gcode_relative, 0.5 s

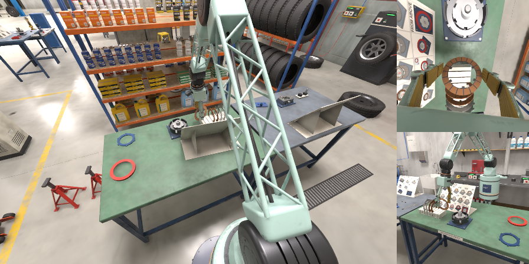R 914 -177 1004, 11 -9 -99, 99 -12 12, 125. Base. Camera 55 180 1712, 66 -27 -71, -38 -93 0

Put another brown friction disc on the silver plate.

G91 G1 X5.8 Y61.5 Z5.5 A19.5 B-0.3 C0.2 S119.0
